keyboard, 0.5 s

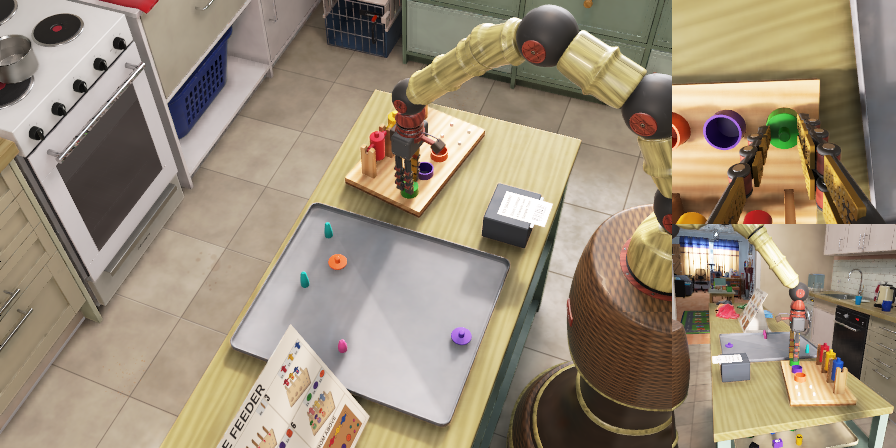R 73 1510 1358, -1 100 0, -57 0 -82, 31. Base. Camera 1580, -6 77 63, 100 7 0

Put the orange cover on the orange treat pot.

> a16 r26 s18
